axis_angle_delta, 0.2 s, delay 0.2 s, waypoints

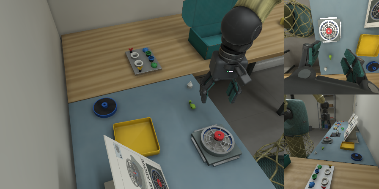R 588 -42 213, 0 0 -100, 100 -2 0, 72. Camera 806 409 696, 2 -69 -73, -100 0 -3

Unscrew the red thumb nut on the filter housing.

position: -2.7 5.4 -6.0; rotation: 0.00 0.01 -1.00 19.0; gripper: 6.9
